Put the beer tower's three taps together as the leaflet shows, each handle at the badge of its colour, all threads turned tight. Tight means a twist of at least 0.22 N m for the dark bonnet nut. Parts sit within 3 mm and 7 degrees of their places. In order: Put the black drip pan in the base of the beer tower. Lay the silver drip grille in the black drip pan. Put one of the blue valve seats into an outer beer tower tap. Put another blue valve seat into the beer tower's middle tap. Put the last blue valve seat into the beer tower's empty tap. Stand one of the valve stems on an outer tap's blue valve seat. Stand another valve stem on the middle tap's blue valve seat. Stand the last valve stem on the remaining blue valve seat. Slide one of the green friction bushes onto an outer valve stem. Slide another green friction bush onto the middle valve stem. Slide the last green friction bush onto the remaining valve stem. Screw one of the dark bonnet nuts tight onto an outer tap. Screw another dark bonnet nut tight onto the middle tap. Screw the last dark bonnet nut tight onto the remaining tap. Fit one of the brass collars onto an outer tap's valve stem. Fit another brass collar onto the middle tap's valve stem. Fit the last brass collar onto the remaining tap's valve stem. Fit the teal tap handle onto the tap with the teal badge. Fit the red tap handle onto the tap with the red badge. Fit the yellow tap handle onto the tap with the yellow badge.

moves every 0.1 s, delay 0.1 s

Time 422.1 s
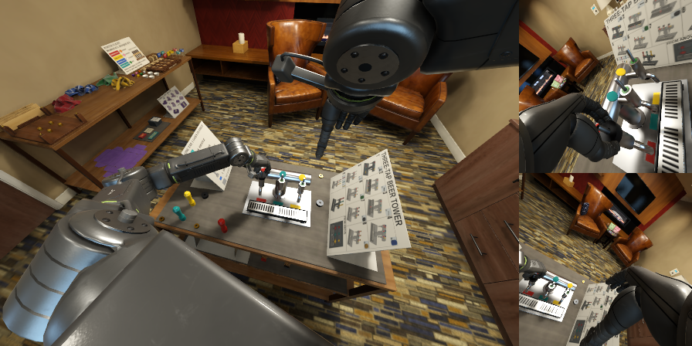C551 R529553315500600500550500587081t513490603i518589604m503590605r489590602l476588586e569488242 L499640363500600500420500440028t513481604i519441606m506440606r492464547l482465543e414593314

L499503497
L500502497
L500501497
hold
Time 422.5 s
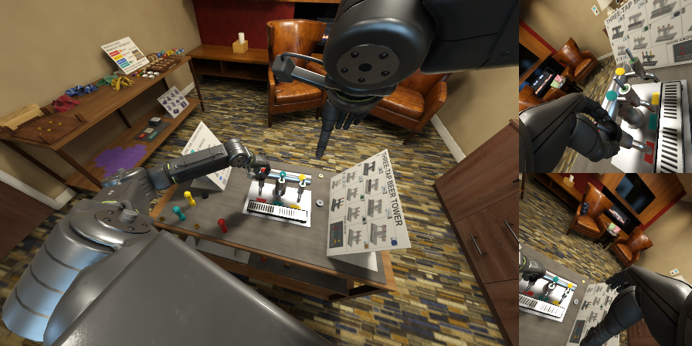C551 R529553315500600500550500587081t513490603i518589604m503590605r489590602l476588586e569488242 L499641363501600500420501440028t512481604i519441605m506440606r492464547l482465543e414593313

L500501498
L500499498500500500500t502487497m499508497
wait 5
L500499498500500502500t502490499i500506499m500505499
Lt501497500i500502500m500502500
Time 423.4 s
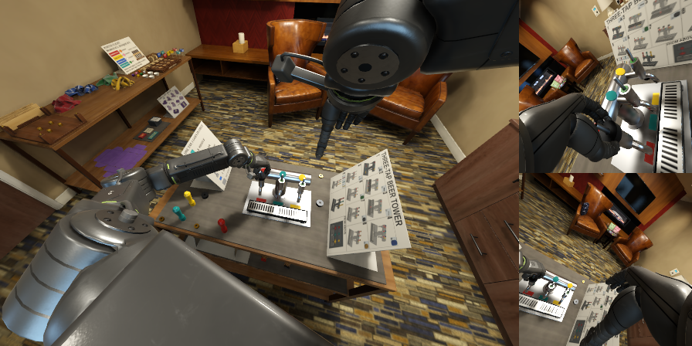C551 R529553315500600500550500587081t513490603i518589604m503590605r489590602l476588586e569488242 L499641363501600500420501440028t512481604i520441605m505441605r492464547l482465543e414593313

L501499499500500502500t500501500i500499500m500499500
L502500500i499499500
L505500502t500502500i499498500m500498500
L507500503t500502500i500498500m500497500
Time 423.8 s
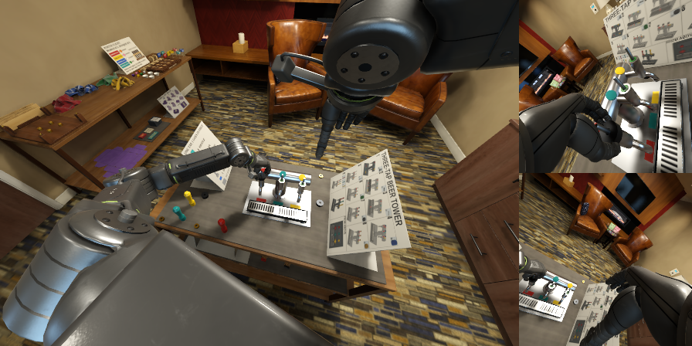C551 R529553315500600500550500587081t513490603i518589604m503590605r489590602l476588586e570488242 L500641363499600500420499440033t512485604i519439606m505439606r492464547l482465543e416594314

L510501505t500505500i500494500m500494500r500500501l500500501
L510501507t500509500i500489500m500490500r500502503l500501503
L507500510t501507500i500491500r500501505
L504500513r500501503l501502504
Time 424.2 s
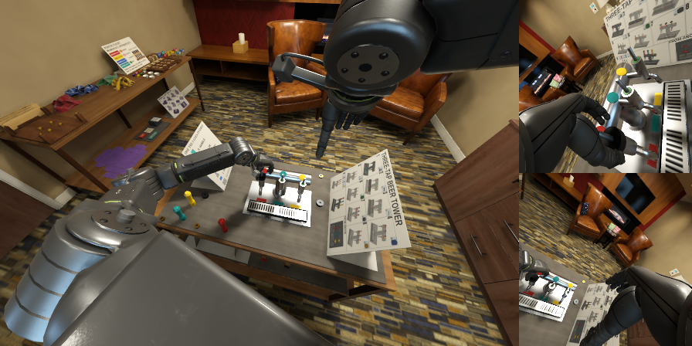C551 R529553315500600500550500587081t513490603i518589604m503590605r489590602l476588586e570488242 L503642366499600499420499440057t513499604i519429606m505430606r492466550l481466545e420595316

L504500514t500498500r500500502
L506500513t498494500r500500502l501501503
L511499510t498491500i501500500
L516499506t501489500r500500502
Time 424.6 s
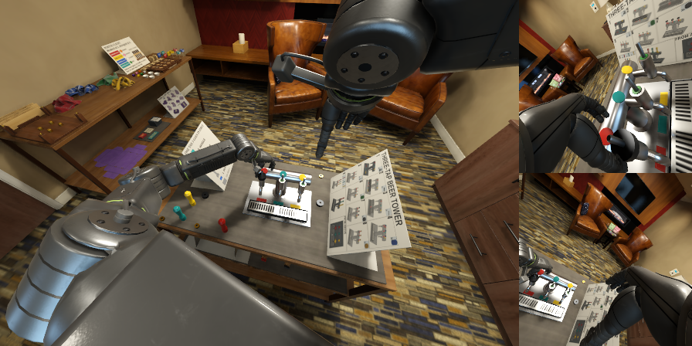C551 R529553315500600500550500587081t513490603i518589604m503590605r489590602l476588586e570489242 L504642371499600499420499440061t509502604i519428606m505428606r492466553l482468549e424596318

L518499500t504489500r500500502l500500501
L517499493t508491501
L513499486t510494501
L508499482t511498501
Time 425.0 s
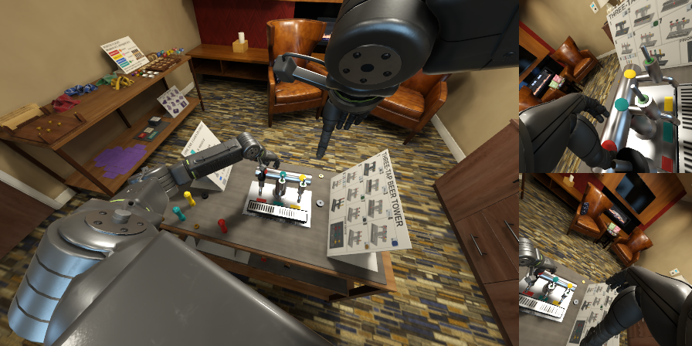C551 R529553314500600499550501587081t513490603i518589604m503590605r489590602l476588586e569488241 L509642370499600500420499440046t507487604i520428606m505428606r492466555l482468550e426597317

L500500481t511504501
L494500483t508508501
L489500488t503509501
L486500493t498510500
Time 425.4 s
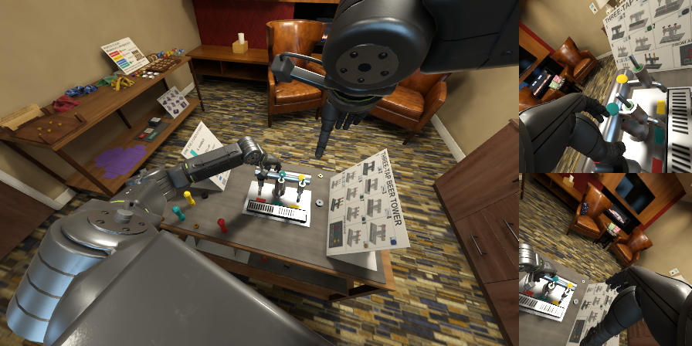C551 R528553315500600500550500587081t513490603i518589604m503590605r489590602l476588586e569488242 L508642365499600500420499440048t521489605i520428606m505428606r492466555l482468550e423597317

L485500499t496508500
L486500504t495506500
L489499509t494505500
L493499513t493502500
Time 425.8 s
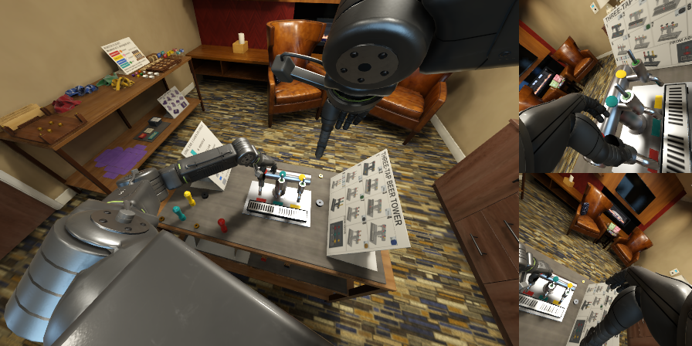C551 R529553315500600500550500587081t513490603i518589604m503590605r489590602l476588586e569488243 L503642366499600500420499439059t522500604i520428606m505428606r492466555l482468550e420596316

L499499515t491498500
L505499514t490494500
L511499511t489490500
L516499506t494488500
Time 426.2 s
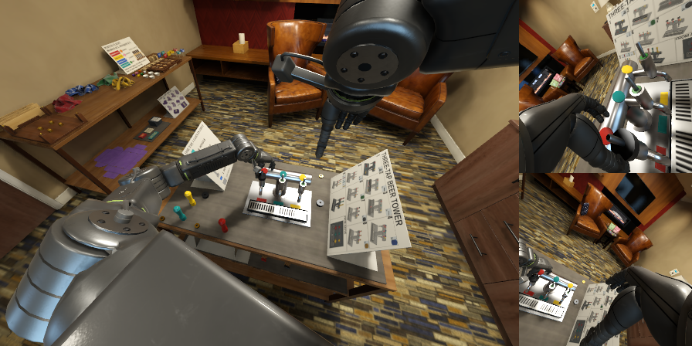C551 R529553315500600500550500587081t513490603i518589604m503590605r489590602l476588586e570489242 L504642371499600499420499440061t509502604i520428606m505428606r492466555l482468550e424596317

L518499499t499489500
L517498493t504490500
L512498487t508492501
L507499483t509496501
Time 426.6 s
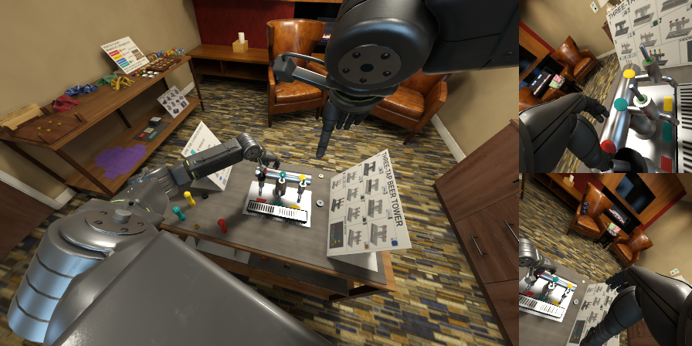C551 R529553315500600500550501587081t513490603i518589604m503590605r489590602l476588586e569488241 L509642370499600500420499440047t503488603i520428606m505428606r492466555l482468550e426597317

L501500482t510502501
L495500483t510507502
L490501487t509512502
L485501491t505515501
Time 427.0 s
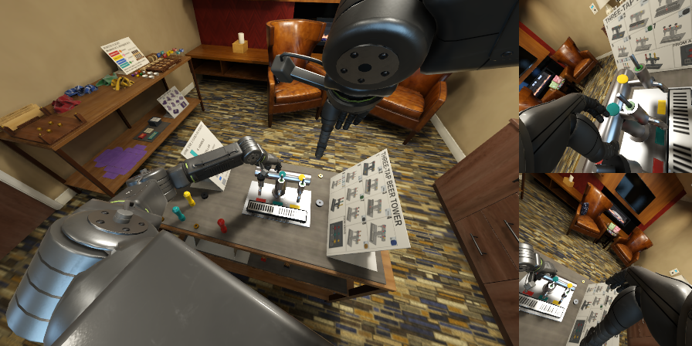C551 R528553315500600500550500587081t513490603i518589604m503590605r489590602l476588586e569488242 L508642365499600500420499440042t517482604i520428606m505428606r492466555l482468550e423597316

L484501498t500517500
L484501504t496515500
L488500510t495511499
L492500513
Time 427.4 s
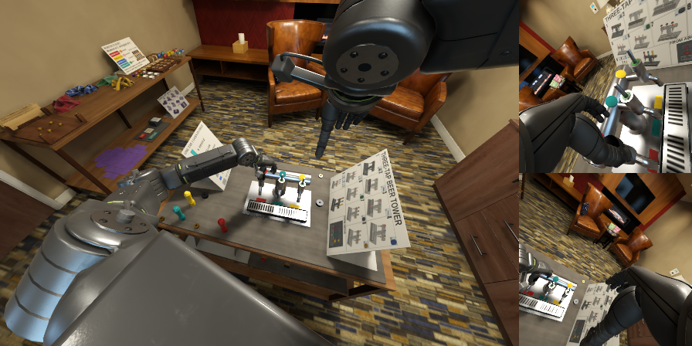C551 R529553315500600500550500587081t513490603i518589604m503590605r489590602l476588586e569488242 L504642366499600500420499440061t520502604i520428606m505428606r492466555l482468550e420596316

L500499514t493500500
L506499512t493496501
L511499509t492493501
L515499505t495489501
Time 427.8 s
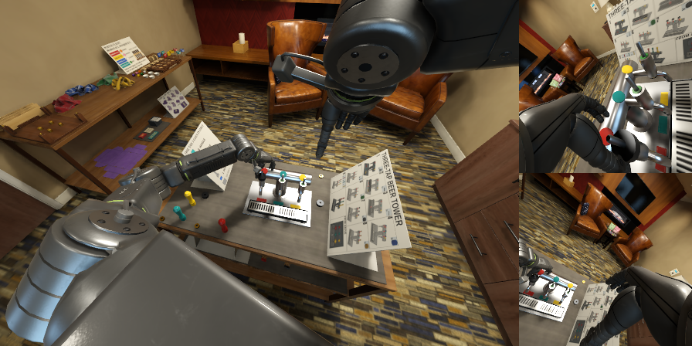C551 R529553315500600500550500587081t513490603i518589604m503590605r489590602l476588586e570488242 L504642371499600500420499440065t510505603i520428606m505428606r492466555l482468550e423596317

L517499499t499488501
L516499494t505487501
L512499493t509488501
L507499493t512492501
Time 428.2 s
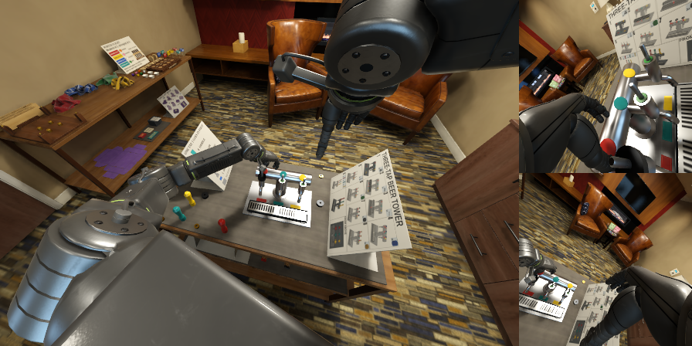C551 R529553315500600499550501587081t513490603i518589604m503590605r489590602l476588586e570488241 L509642371499600500420499440050t503490603i520428606m505428606r492466555l482468550e427597317

Lt512498501
Lt511503501
Lt508506500
Lt506508500
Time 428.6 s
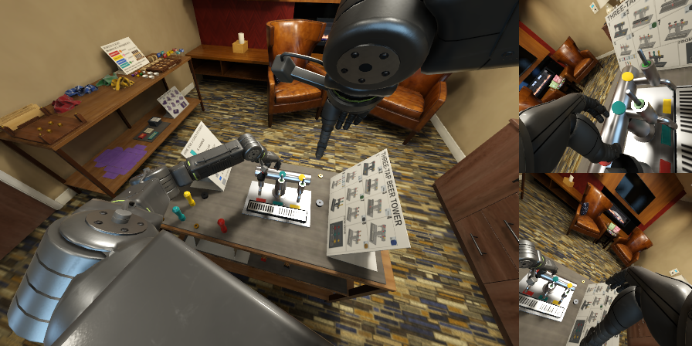C551 R528553315500600500550500587081t513490603i518589604m503590605r489590602l476588586e569488242 L509642370499600500420499440044t515485604i520428606m505428606r492466555l482468550e427597318

Lt504511500
Lt502512500
Lt500514500
Lt499515500
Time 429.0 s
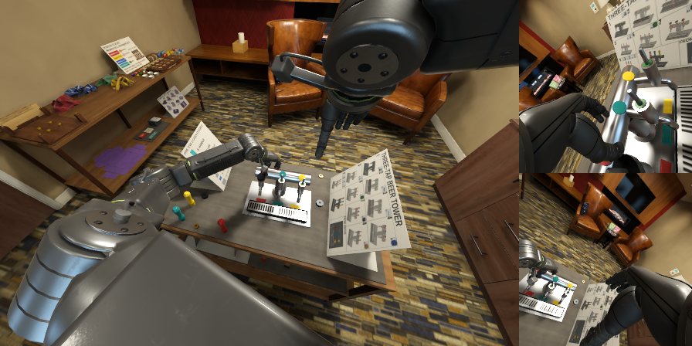C551 R528553315500600500550500587081t513490603i518589604m503590605r489590602l476588586e569488241 L509642370499600500420499440046t517487604i520428606m505428606r492466555l482468550e426597318

L500501492t498516500
L500501486t498517500
L497501483t498518499
L493501483t497519498
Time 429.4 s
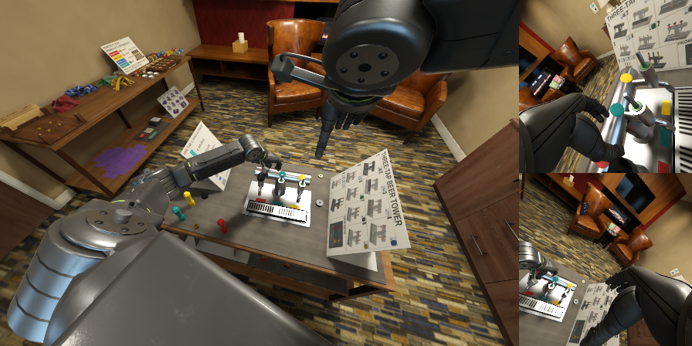C551 R528553315500600500550501587081t513490603i518589604m503590605r489590602l476588586e568488241 L510642367499600500420499440049t518490605i520428606m505428606r492466555l482468550e425598317

L487501487t495518498
L484501492t492514497
L484500498t492507498
L486500504t494500499
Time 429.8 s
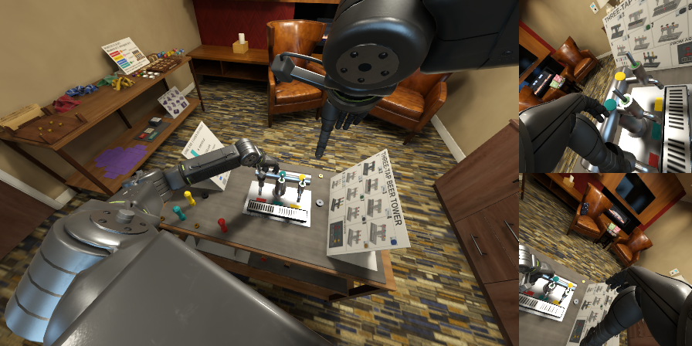C551 R529553315500600500550500587081t513490603i518589604m503590605r489590602l476588586e570488242 L506642365499600500420499440067t512507603i520428606m505428606r492466555l482468550e422597316

L491500508t499490501
L495499510t502488502
L500499511t502490502
L505498512t501489501
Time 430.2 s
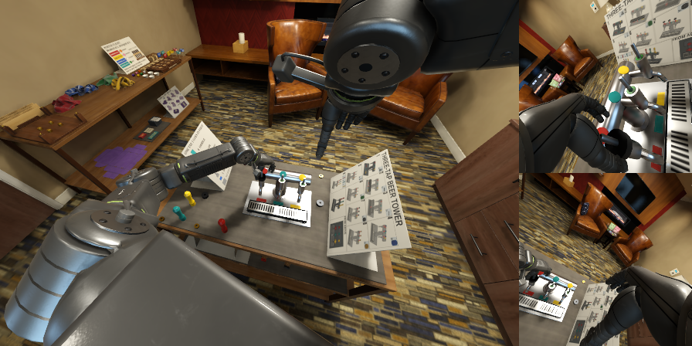C551 R529553315500600500550500587081t513490603i518589604m503590605r489590602l476588586e570488242 L503642368499600500420499440062t512503604i520428606m505428606r492466555l482468550e421596316

L510499510t501487501
L515500507t502485501
L518500500t505485501
L518499493t508487500
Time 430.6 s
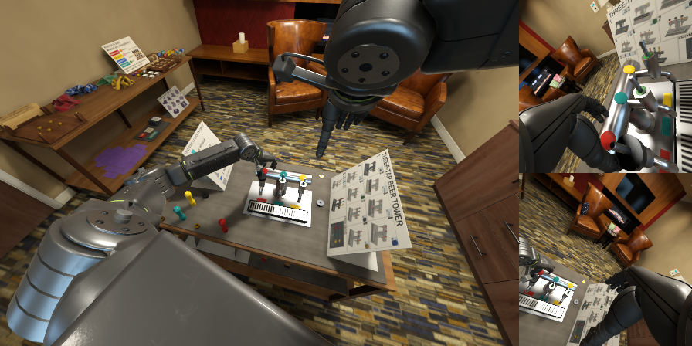C551 R529553315500600499550500587081t513490603i518589604m503590605r489590602l476588586e570488241 L507643372499600499420499440053t506493604i520428606m505428606r492466555l482468550e426597317

L514498486t510492500
L508499483t510499500
L500499482t506504501
L495500484t503506501
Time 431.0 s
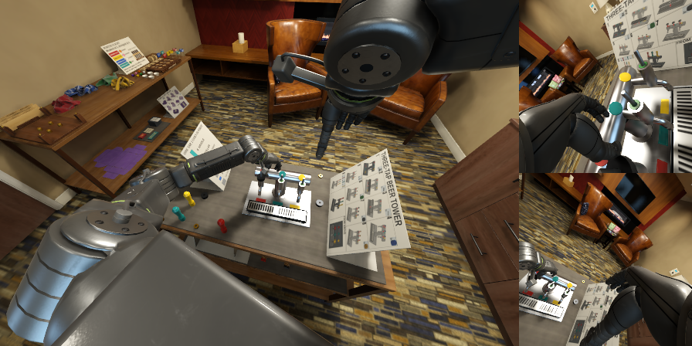C551 R528553315500600500550500587081t513490603i518589604m503590605r489590602l476588586e569488242 L509642367499600500420499440043t517484604i520428606m505428606r492466555l482468550e425598317

L490500489t500508501
L487500493t497510500
L484500497t495509500
L481500499t493510500
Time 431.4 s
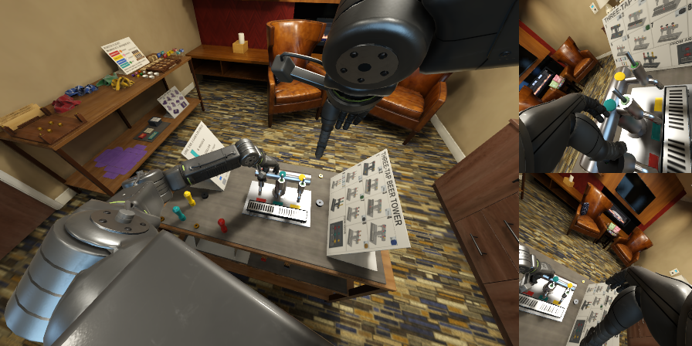C551 R529553315500600500550500587081t513490603i518589604m503590605r489590602l476588586e569488242 L506643364499600500420499439049t522490605i520428606m505428606r492466555l482468550e421597315

L480498497t492508500
L481496493t491504499
L488496493t494500499
Lt498497500
